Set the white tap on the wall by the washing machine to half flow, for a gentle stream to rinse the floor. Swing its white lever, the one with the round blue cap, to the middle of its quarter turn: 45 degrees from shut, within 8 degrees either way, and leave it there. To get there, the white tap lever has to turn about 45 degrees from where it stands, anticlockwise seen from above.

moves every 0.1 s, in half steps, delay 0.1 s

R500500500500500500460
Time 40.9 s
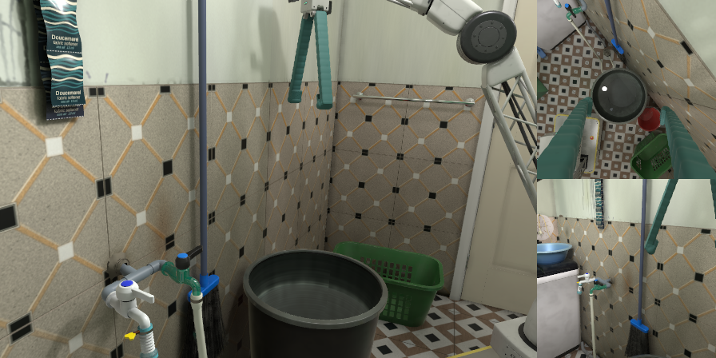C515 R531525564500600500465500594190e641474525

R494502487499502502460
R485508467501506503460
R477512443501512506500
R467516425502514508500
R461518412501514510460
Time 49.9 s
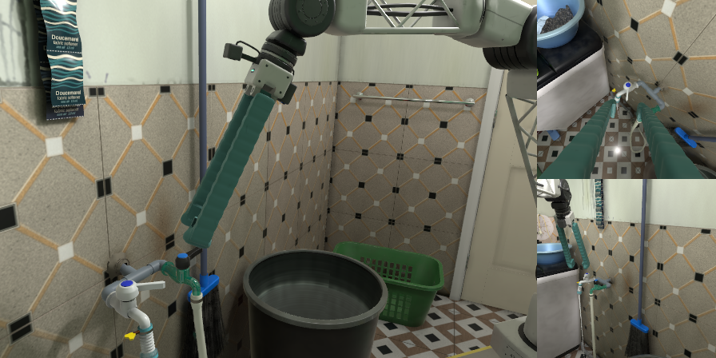C515 R468570415459591489474500597059e633478467

hold
hold
hold
hold
hold
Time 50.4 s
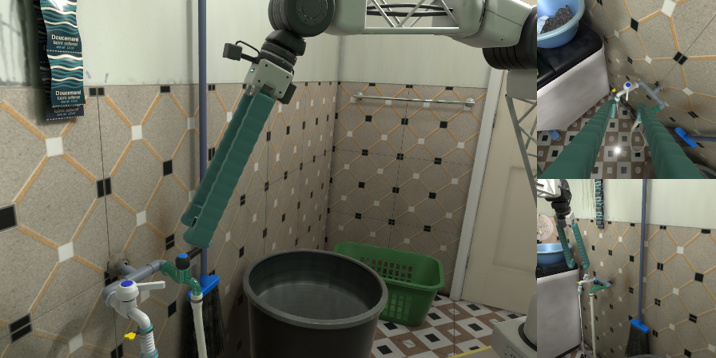C515 R468570415459591489475500597059e633478467

hold
hold
hold
hold
hold
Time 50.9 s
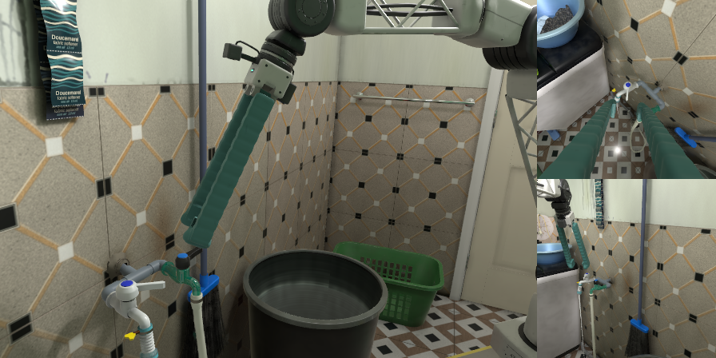C515 R468570415459591489475500597059e633478467

hold
hold
hold
hold
hold
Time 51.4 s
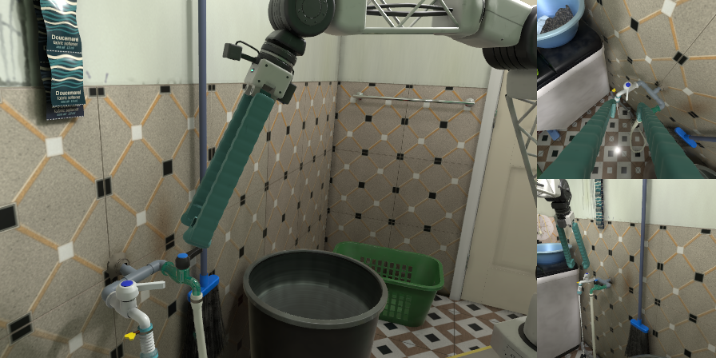C515 R468570415459591489475500597059e633478467

done
